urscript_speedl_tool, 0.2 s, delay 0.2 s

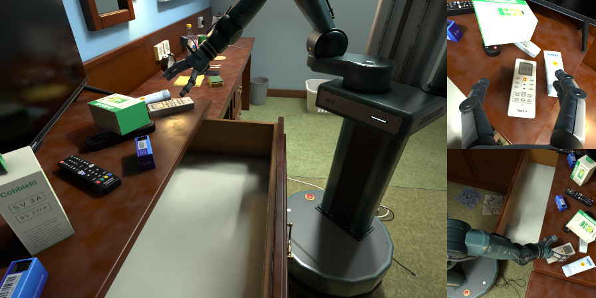R -155 271 767, -74 60 -32, -51 -18 84, 100, tips 0 -58 122, 10 57 124, -10 57 124. Camera 1240, -1 56 83, 100 3 0

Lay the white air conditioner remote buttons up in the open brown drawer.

speedl(in_tool([-0.008, 0.010, 0.008, 0.00, 0.02, 0.16]), a=5)
rq_move(13)
set_thumb([0.000, 0.000, 0.000])
set_index([0.000, 0.000, 0.000])
set_middle([0.000, 0.000, 0.000])
